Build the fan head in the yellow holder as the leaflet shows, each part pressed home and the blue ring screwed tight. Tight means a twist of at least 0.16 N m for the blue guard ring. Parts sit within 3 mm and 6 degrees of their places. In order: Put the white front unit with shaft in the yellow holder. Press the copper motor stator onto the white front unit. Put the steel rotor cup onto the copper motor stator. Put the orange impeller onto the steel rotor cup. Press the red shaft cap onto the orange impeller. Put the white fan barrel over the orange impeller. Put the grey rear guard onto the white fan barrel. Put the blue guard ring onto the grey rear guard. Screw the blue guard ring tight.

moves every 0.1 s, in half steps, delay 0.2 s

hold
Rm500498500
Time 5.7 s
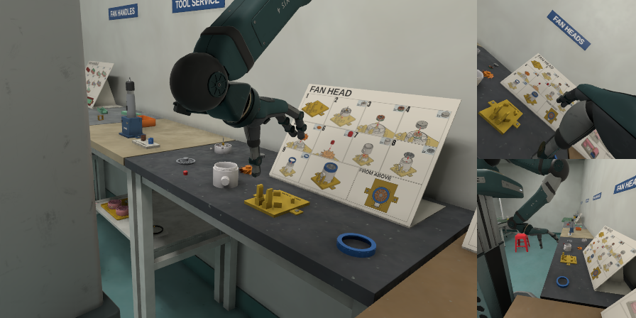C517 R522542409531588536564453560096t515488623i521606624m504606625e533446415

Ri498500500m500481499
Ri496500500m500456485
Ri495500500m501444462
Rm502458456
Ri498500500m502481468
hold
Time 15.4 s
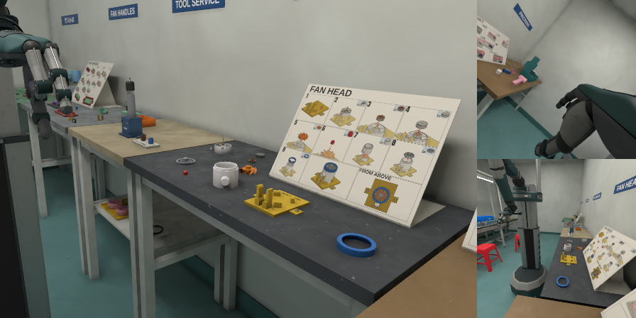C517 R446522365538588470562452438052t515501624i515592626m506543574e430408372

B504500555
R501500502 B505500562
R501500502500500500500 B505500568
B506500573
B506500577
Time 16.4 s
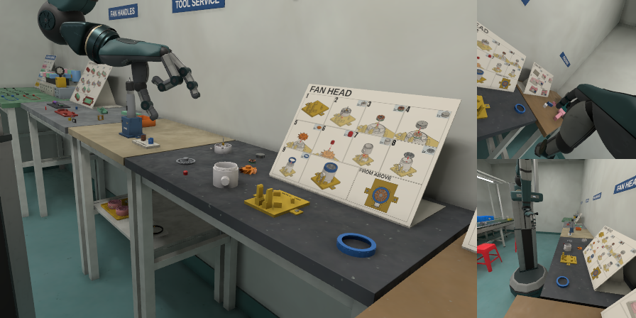C517 R477522416547588493585452477052t515501624i515592626m506543574e460408415

B506500580
B506500577
B506500572
B506500567
B505500561
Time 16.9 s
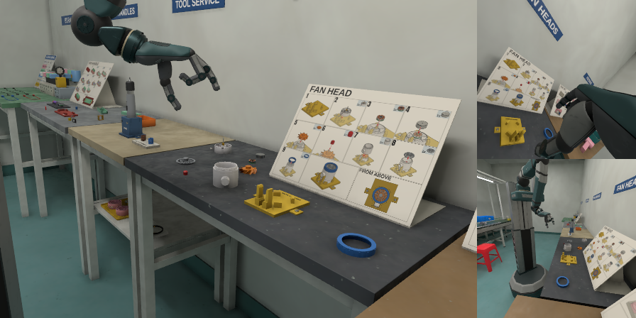C517 R481522449547588507588452503052t515501624i515592626m506543574e465408443

B504500554
B503500546
B503500538
B503500529
B502500521
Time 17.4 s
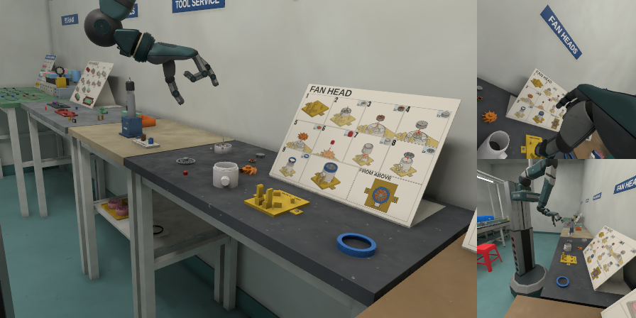C517 R479522469545588515586452518052t515501624i515592626m506543574e465408459

R501500497 B501500512
hold
hold
hold
hold
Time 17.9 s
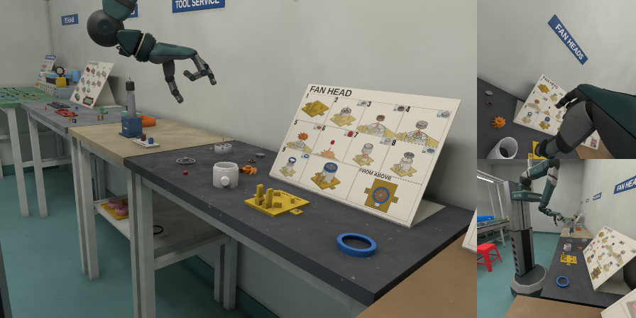C517 R478522475544588518585452523052t515501624i515592626m506543574e464408466

hold
R500502500
R500510500e500510500
R500524500e500524500
R500536500e500536500
R500546500e502546499
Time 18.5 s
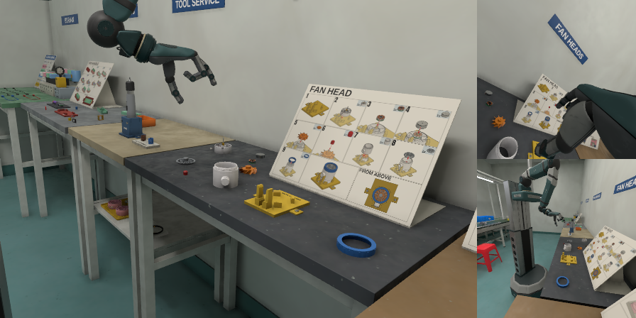C517 R478523475544588518585452523052t515501624i515592626m506543574e464409465

R499552498e503552501
R499550498e502550499
R500544500e500544500
R501540502e498540501
R500544500e500544500
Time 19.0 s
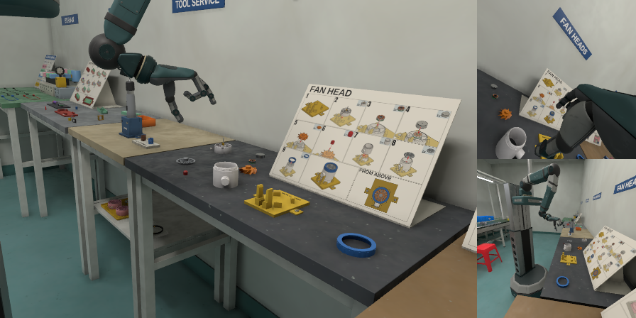C517 R478537474544588518585452523052t515501624i515592626m506543574e464423465

R500544500e500546500
R500542500e500542500
R500540500e500540500
R500538500e500538500
R500536500e500536500
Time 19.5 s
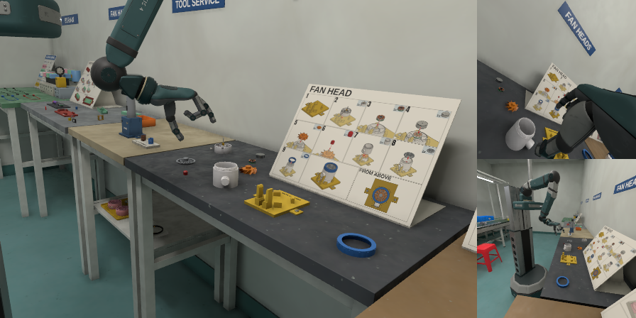C517 R478547475544588518585452523052t515501624i515592626m506543574e464433466

R500536500e500536500
R500536500e500536500
R500534500e500534500
R500528500e497528499
R500518500e497516499
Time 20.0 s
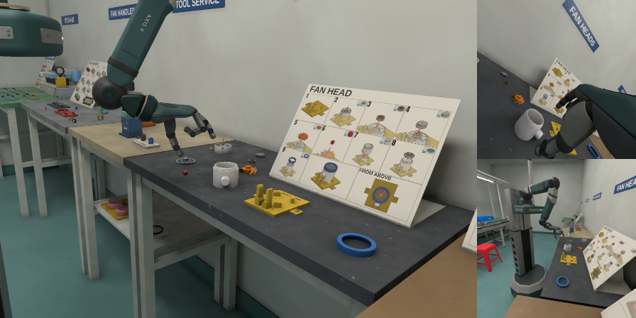C517 R478557475544588518585452523052t515501624i515592626m506543574e464443466

hold
hold
hold
hold
R506502511505500502500
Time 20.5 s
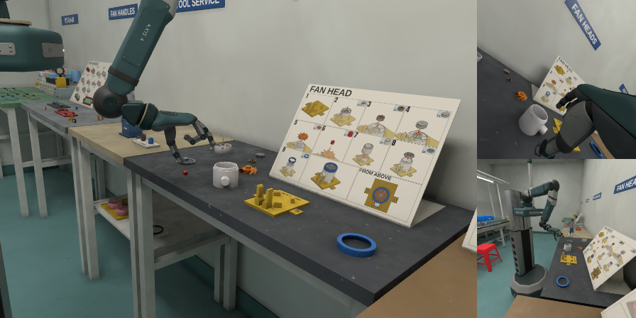C517 R478561475544588518585452523052t515501624i515592626m506543574e464447466

R516502524508500505500
R524504540514500508500
R532506556521500509500
R537508576527500513500
R540508588528500517500
